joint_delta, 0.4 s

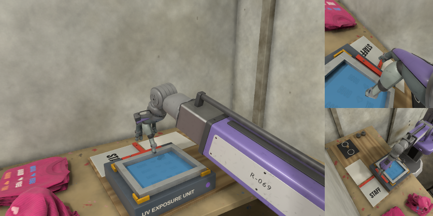R joints -5 106 75 -5 -70 8, 693 57 134, 0 0 -100, 100 -5 0, 93, tips 15 -9 122, 24 102 120, 6 104 123, -9 31 78, -19 32 73. Torso joints 498. Base. Camera 24 438 531, 78 -54 -33, -58 -81 -4

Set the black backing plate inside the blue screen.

R569494508497505505474t500517500i500486503m500483500r500500499l501500498
